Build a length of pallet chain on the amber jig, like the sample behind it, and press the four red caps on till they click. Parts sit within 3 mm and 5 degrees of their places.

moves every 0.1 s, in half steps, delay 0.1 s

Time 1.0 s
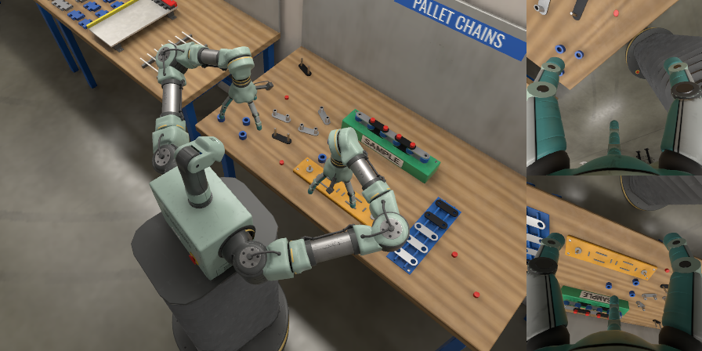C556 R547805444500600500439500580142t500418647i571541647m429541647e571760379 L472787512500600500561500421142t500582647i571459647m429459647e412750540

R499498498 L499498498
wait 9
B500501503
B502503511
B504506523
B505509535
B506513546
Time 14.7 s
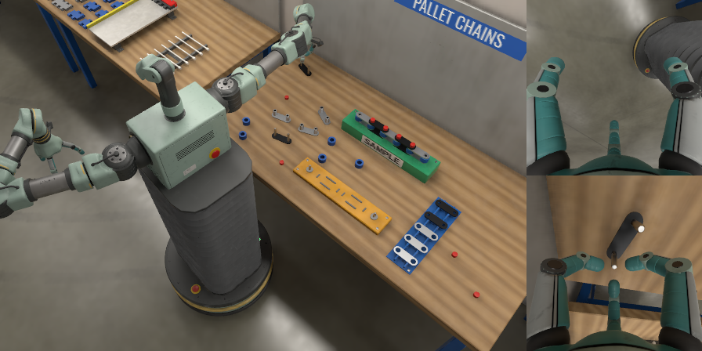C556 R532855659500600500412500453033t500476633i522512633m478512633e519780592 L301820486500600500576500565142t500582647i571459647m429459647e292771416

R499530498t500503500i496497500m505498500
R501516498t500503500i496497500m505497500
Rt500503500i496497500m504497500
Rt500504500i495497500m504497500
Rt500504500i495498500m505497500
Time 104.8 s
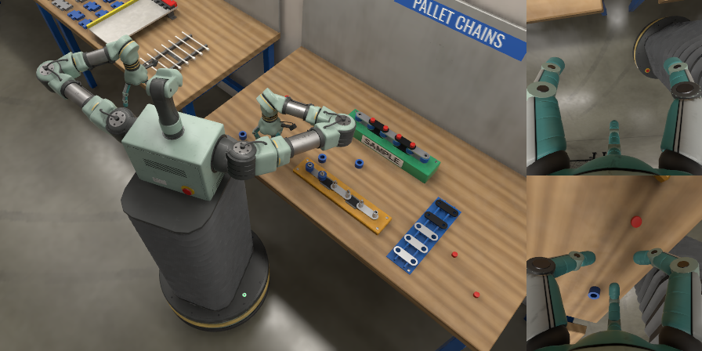C556 R492848529500600501430501428060t500462640i533519640m467519640e554790492 L363821572500600500593500464142t500582647i571459647m429459647e299771546

R396518578
R399520575
R407524569499500502500
R418526559
R441526543
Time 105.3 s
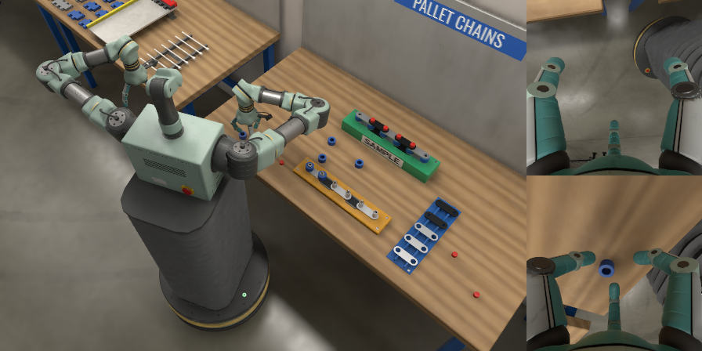C556 R469853546500600500430500428060t500462640i533519640m467519640e535795517 L363821572500600500593500464142t500582647i571459647m429459647e298771546

R465522525
R485514510
hold
hold
hold
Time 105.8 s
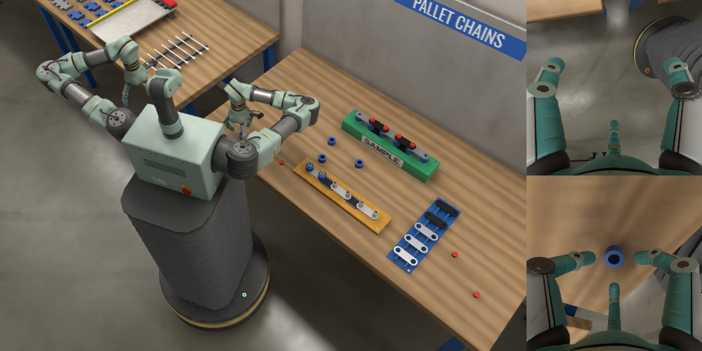C556 R462857551500600500430500428060t500462640i533519640m467519640e527799523 L363821572500600500593500464142t500582647i571459647m429459647e299771546

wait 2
R503496497
R505496497
hold
R503498497
hold
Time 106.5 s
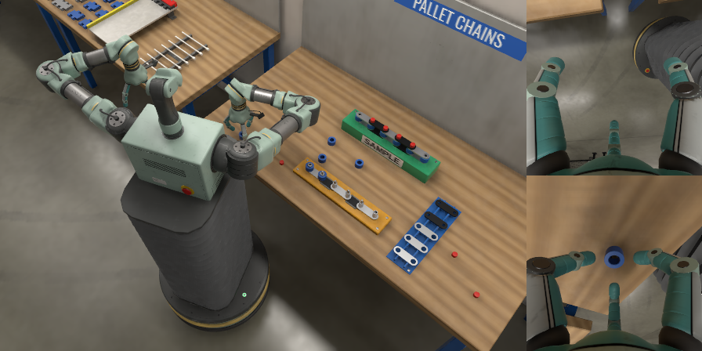C556 R463857551500600500430500428060t500462640i533519640m467519640e527799522 L363821572500600500593500464142t500582647i571459647m429459647e298771546

hold
R501508496t500504496i496497494m504497494
R503518497t500505494
R505534497i496497494m504498494
R504540499501500498500i496498497m504498497
R502540499i496498499m504498499
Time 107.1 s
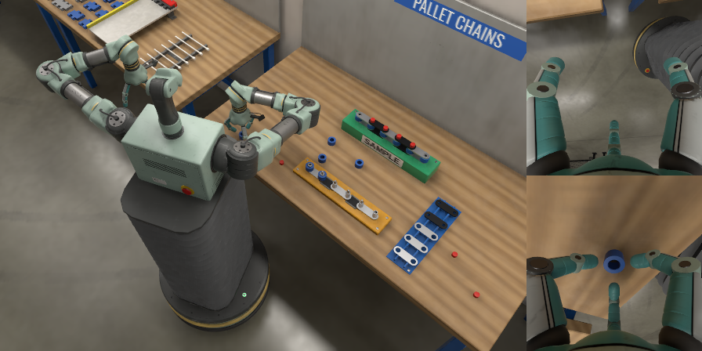C556 R463861551500600500430500428050t500467634i528516633m472516634e527801522 L363821572500600500593500464142t500582647i571459647m429459647e298771546

R501532498t500501498i496498499m504498499
R501518498t500502499i495497500m505497500
Rt500503499i496497500m505497500
Rt500504500i496498500m505497500
Ri496498500m505497500
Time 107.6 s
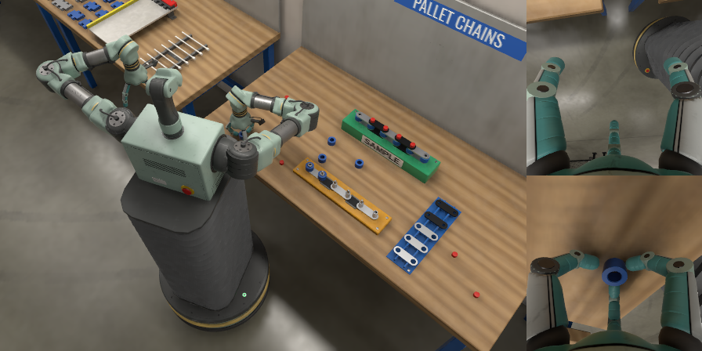C556 R463867551501600500430501428039t500469632i522513633m478513633e527805521 L363821572500600500593500464142t500582647i571459647m429459647e298771546

Ri495498500m505497500
Rt500505500i496498500m505497500
R501486496t500505500i496497500m505497500
R506472495t500501500i499499499m501499499
R520450487t500505497i491495494m509495493
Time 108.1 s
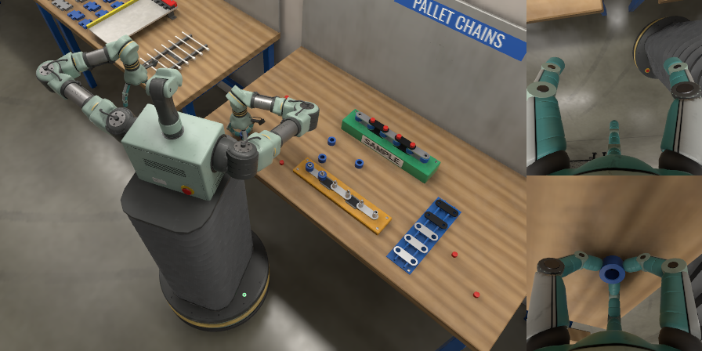C556 R463866551501600500430501428030t500474633i519511634m483510634e527804521 L363821572500600500593500464142t500582647i571459647m429459647e298771546

R538436476t500512493i483490487m517490486
R561422462t500516490i479488483m521488482
R572418452i480489485m520489485
R577424452500502500500
R569438456t500515492
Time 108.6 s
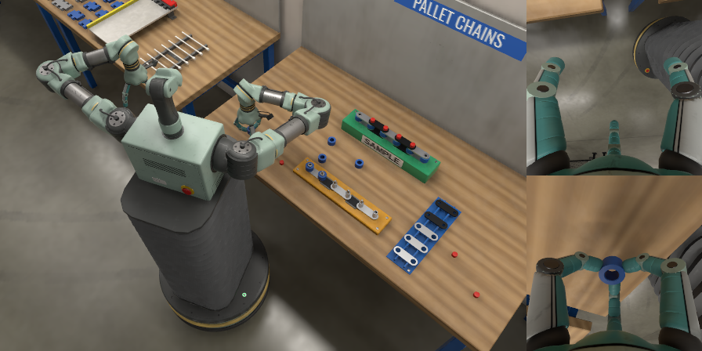C556 R474851544501600501430501428027t500475632i518510632m484510632e536795516 L363821572500600500593500464142t500582647i571459647m429459647e298771546

R553460468
R536478477
R518490489
R508496494
hold
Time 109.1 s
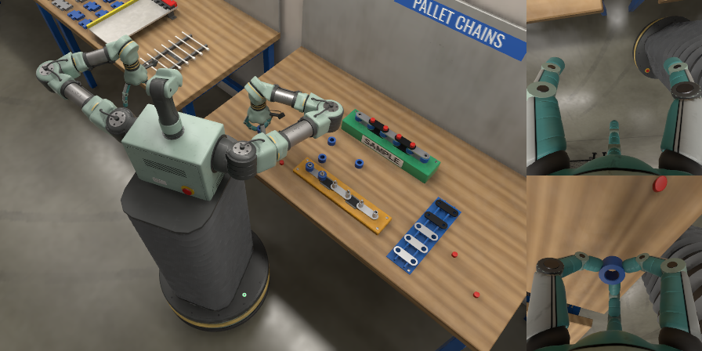C556 R483844539500600500430501429027t500475632i518510632m484510632e545789507 L363821572500600500593500464142t500582647i571459647m429459647e298771546

hold
R501498496 B499497500
B496490500
B491478500
B485466500
B481454501
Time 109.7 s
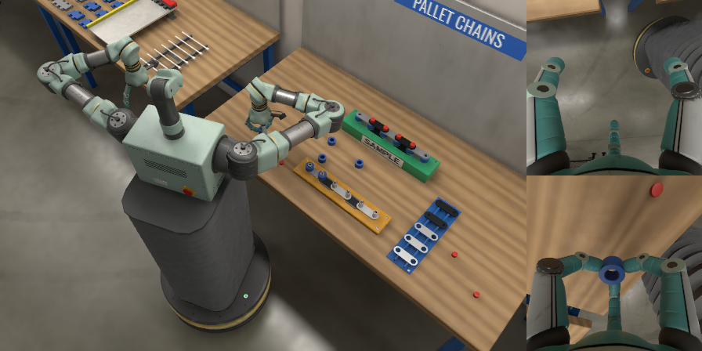C556 R486844537501600500430501429027t500475632i518510632m484510632e548789504 L365821570501600499594499465142t500582647i571459647m429459647e301770543

B477446501
Ri479490485m519488485 B475439501
B473436501
B473435501
B474437501
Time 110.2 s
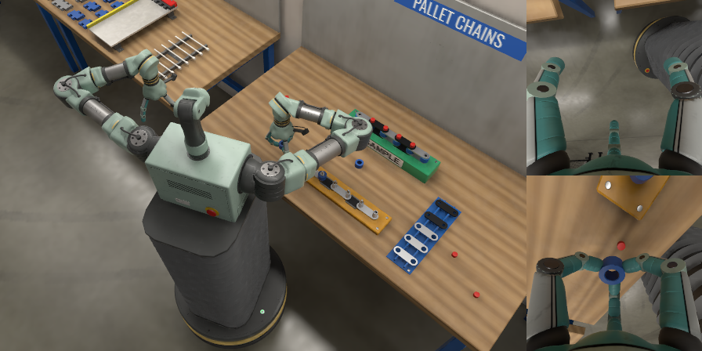C556 R508844516501600500430501429027t500475632i518510632m484510632e570789484 L387820549500600500594500465142t500582647i571459647m429459647e322770523

B476441501
B478447501
B481455501
B486466501
B491478500
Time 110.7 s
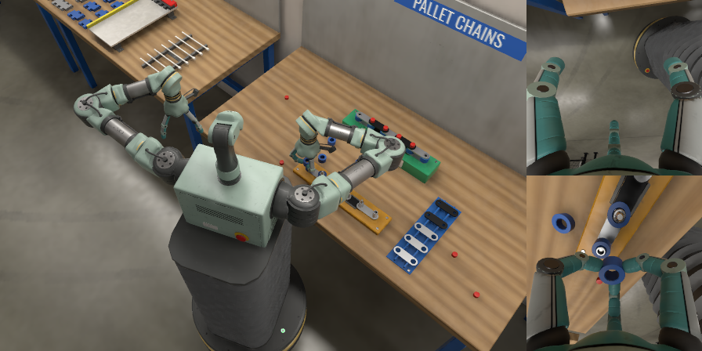C556 R528845497500600500430501429027t500475632i518510632m484510632e591789464 L408820529500600500594500465142t500582647i571459647m429459647e344771502

B496490500
hold
hold
hold
hold
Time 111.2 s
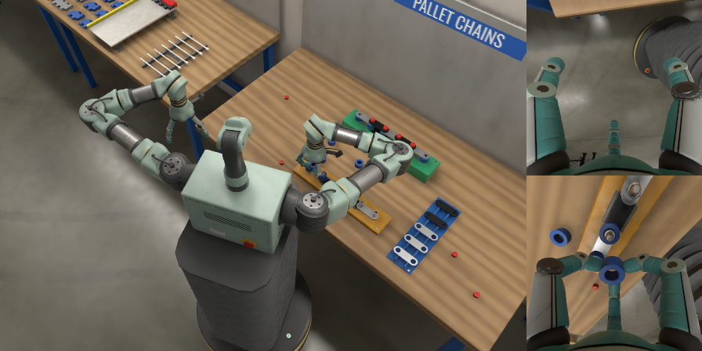C556 R533845492501600500430501428027t500475632i518510632m484510632e596789460 L413821524500600500594500465142t500582647i571459647m429459647e349771497

hold
hold
hold
hold
hold
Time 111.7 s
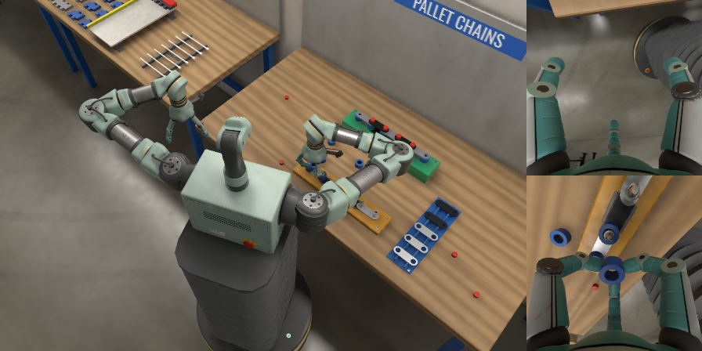C556 R534844491501600500430501429027t500475632i518510632m484510632e596789460 L413820523500600500594500465142t500582647i571459647m429459647e349771498

Rt500515491i478491485
hold
R501496496
R503488497
R508480494
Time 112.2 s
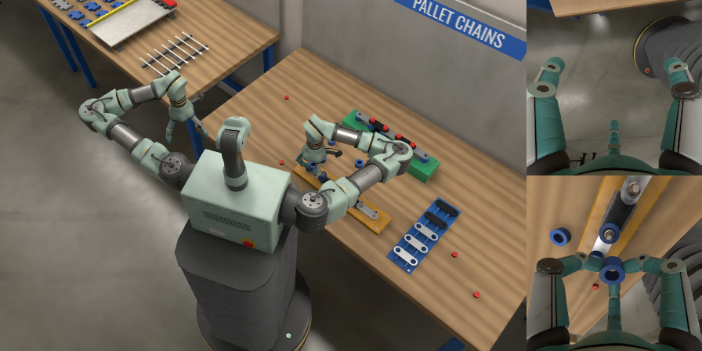C556 R534844492501600500430501428027t500475632i517511632m483510632e596789460 L413821524500600500594500465142t500582647i571459647m429459647e349771498

R528480481
R551488467
R575502451
R587512444
R582520447
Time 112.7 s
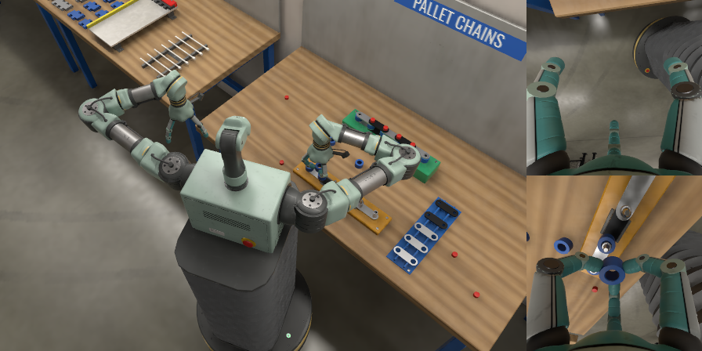C556 R539842489501600500430501429027t500475632i517511632m483510632e601786452 L413821524500600500594500465142t500582647i571459647m429459647e349771498

R565522456
R539518474501500498500
R518512487
hold
hold
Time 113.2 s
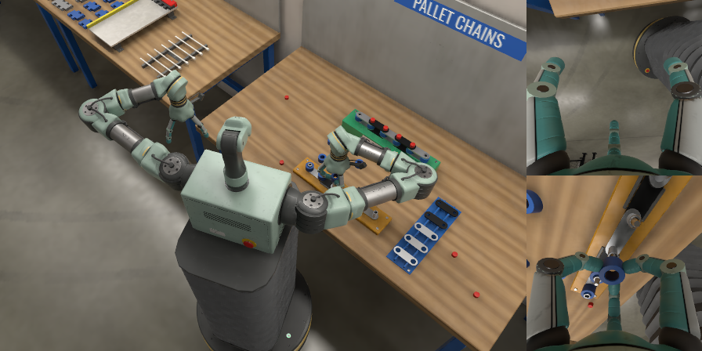C556 R554846480501600501430501428027t500475632i517511632m483510632e609787436 L413821524500600500594500465142t500582647i571459647m429459647e349771498

R501498498
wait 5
Ri480490485m521489484
hold
R499498498
hold
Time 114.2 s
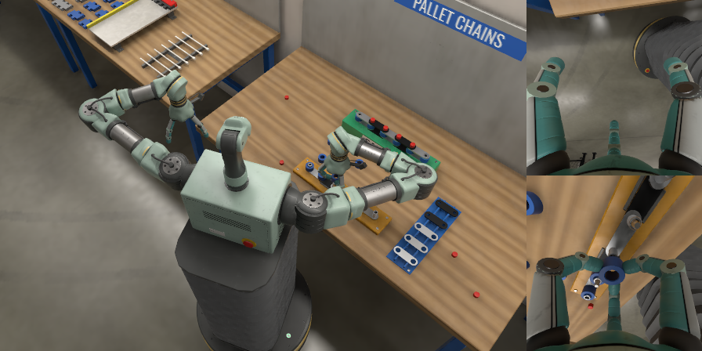C556 R554847480501600501430501428027t500475632i517511632m483510632e609787436 L413821524500600500594500465142t500582647i571459647m429459647e349771498

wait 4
R501510498501500504500
R501522496500500508500
R501528496
R501526496
R501520498
